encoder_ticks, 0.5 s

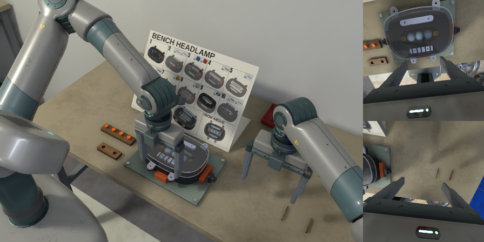R joints 107 52 -88 113 -74 99 -124, 528 -279 116, 0 1 -100, 11 -99 -1, 128. L joints 127 16 -108 123 118 -67 102, 412 8 91, 0 0 -100, 11 -99 0, 110. Torso joints 560. Camera -15 -396 840, 57 44 -70, 63 -78 2
3268,2642,1044,3339,1206,3180,641,128,3490,2229,821,3451,3391,1288,3211,110,560

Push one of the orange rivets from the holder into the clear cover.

3269,2641,1044,3339,1206,3180,642,128,3515,2292,839,3457,3421,1243,3165,29,560
